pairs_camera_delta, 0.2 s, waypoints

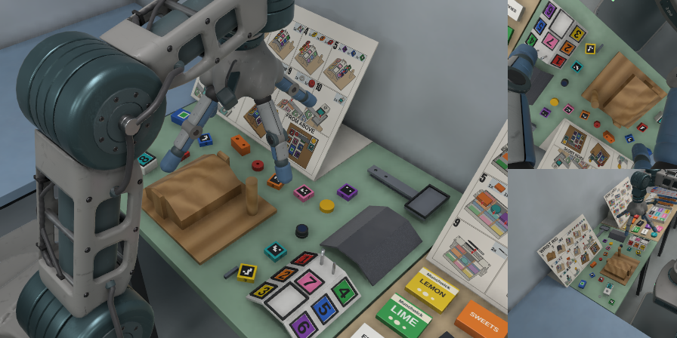R -14 -45 763, 2 74 67, -59 -53 61, 160, tips 0 -93 158, 124 0 138, 0 93 158, -124 0 138. Base. Camera 747, -1 -74 -67

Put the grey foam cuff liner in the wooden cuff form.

position x=+20 y=+11 z=+12 rotation rx=+0.4 ry=+6.9 rz=+6.3 index index_x=+0 index_y=+0 index_z=+0 middle middle_x=+0 middle_y=+0 middle_z=+0 ring ring_x=+0 ring_y=+0 ring_z=+0 | base forward=+0 left=+0 turn_left=+0.0
